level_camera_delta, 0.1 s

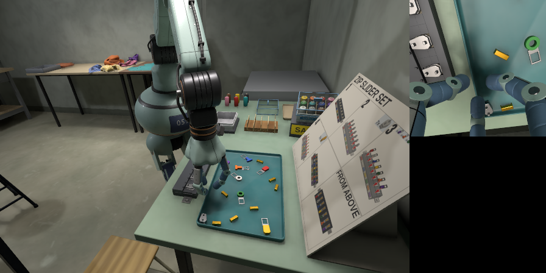R -21 377 429, -1 100 1, 55 1 -83, 23, tips 0 -19 147, 17 10 147, -17 10 147. Base. Camera 433, -4 48 88, 100 8 0

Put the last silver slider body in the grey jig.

R499505465499530500500t500500500i500500500m500500500 B500500500
